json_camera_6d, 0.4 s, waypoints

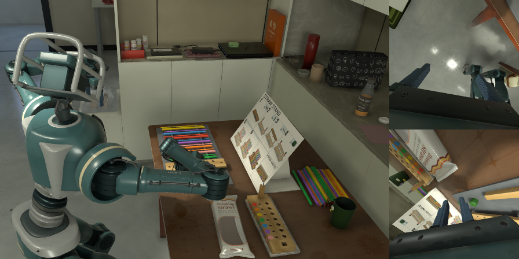R 42 182 1461, 65 56 51, -75 36 56, 25. L -473 -144 1723, -4 85 52, 67 41 -62, 110. Base. Camera 1766, 4 -85 -52
{"right": {"position": [0.042, 0.182, 1.461], "rotation": [-0.133, 0.745, -0.653, -0.745, 0.359, 0.562], "gripper": 0.025}, "left": {"position": [-0.473, -0.144, 1.723], "rotation": [0.743, -0.320, 0.588, 0.668, 0.413, -0.619], "gripper": 0.110}, "base": [0.000, 0.000, 0.000]}

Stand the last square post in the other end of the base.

{"right": {"position": [-0.008, 0.172, 1.476], "rotation": [-0.537, 0.813, -0.223, -0.535, -0.124, 0.836], "gripper": 0.025}, "left": {"position": [-0.473, -0.144, 1.723], "rotation": [0.743, -0.320, 0.588, 0.668, 0.413, -0.619], "gripper": 0.110}, "base": [0.000, 0.000, 0.000]}
